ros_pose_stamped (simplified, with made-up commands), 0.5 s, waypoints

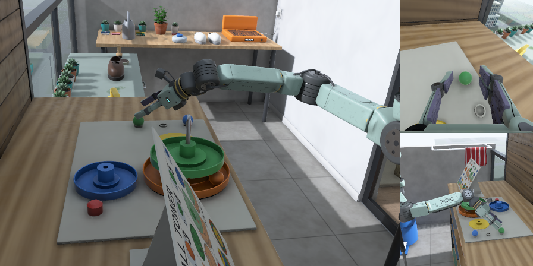R 954 -181 72, 78 -19 -59, -14 -98 13, 56. Base. Camera 639 954 543, 11 -90 -42, -99 -15 6
pose: {position: {x: 0.9543, y: -0.1813, z: 0.0718}, orientation: {x: 0.891, y: -0.035, z: 0.442, w: 0.092}}
gripper: {position: 0.0556}
base: {forward: 0.0000, left: 0.0000, turn_left: 0.000}

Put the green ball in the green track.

pose: {position: {x: 0.9698, y: -0.1859, z: 0.0398}, orientation: {x: 0.891, y: -0.034, z: 0.443, w: 0.092}}
